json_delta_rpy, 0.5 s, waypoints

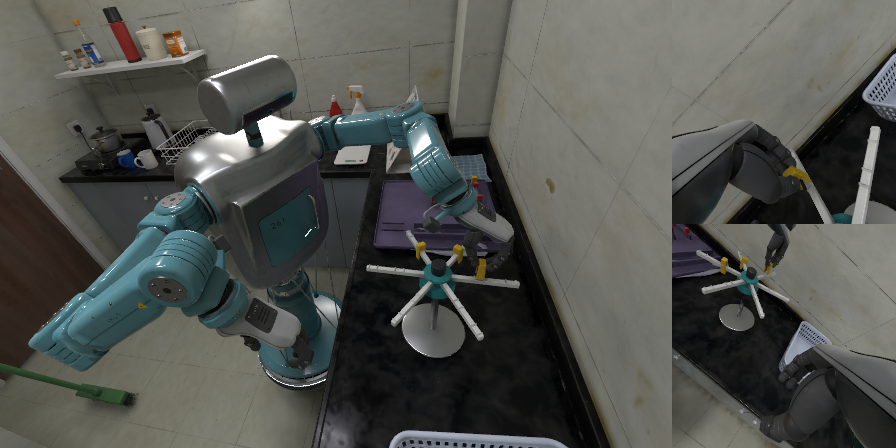R 489 -309 312, -24 -9 -97, 84 47 -26, 52, tips 15 14 124, 21 80 125, 4 80 125. L 668 82 277, 0 0 -100, -90 -43 0, 10, tips 15 -34 124, 24 -59 126, 6 -59 126. Base. Camera 782 -398 766, -58 53 -62, 75 65 -14

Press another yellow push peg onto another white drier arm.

{"right": {"position": {"x": 0.0, "y": -0.1, "z": 0.0}, "thumb": {"thumb_x": -0.2, "thumb_y": 0.2, "thumb_z": -0.1}, "index": {"index_x": -0.1, "index_y": -0.3, "index_z": -0.3}, "middle": {"middle_x": 0.0, "middle_y": 0.1, "middle_z": 0.0}}, "left": {"position": {"x": 0.2, "y": 1.2, "z": -15.7}, "rotation": {"roll": -0.4, "pitch": -1.1, "yaw": -2.5}, "grip": 0.00, "thumb": {"thumb_x": 2.0, "thumb_y": -16.0, "thumb_z": -5.0}, "index": {"index_x": -1.0, "index_y": 9.0, "index_z": -3.0}, "middle": {"middle_x": -0.7, "middle_y": 9.2, "middle_z": -4.1}}}
